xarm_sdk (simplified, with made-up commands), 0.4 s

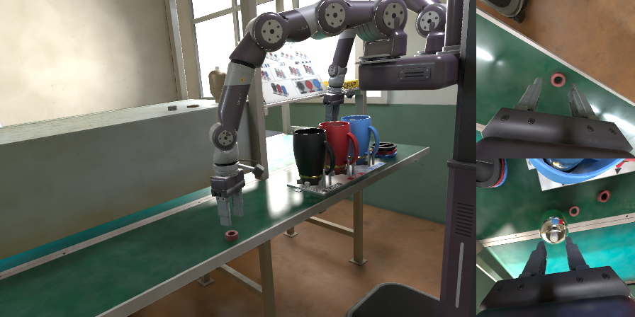R 500 -209 935, 17 0 -99, -1 100 0, 39. L 260 596 814, 0 0 -100, -34 94 0, 53. Base. Camera -418 1100 1197, 75 -61 -25, -64 -76 -9
right.set_servo_cartesian([500.1, -209.4, 935.1, -179.9, 9.6, -179.6])
right.set_gripper_position(351)
left.set_servo_cartesian([260.2, 595.5, 814.3, -179.8, -0.3, -160.2])
left.set_gripper_position(483)
base.move(0.0, 0.0, 0.0)

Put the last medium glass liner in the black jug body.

right.set_servo_cartesian([505.0, -212.6, 900.9, -179.9, 9.5, -179.7])
left.set_servo_cartesian([260.5, 595.4, 814.2, -179.9, -0.3, -160.2])
base.move(0.1, -0.1, 0.0)
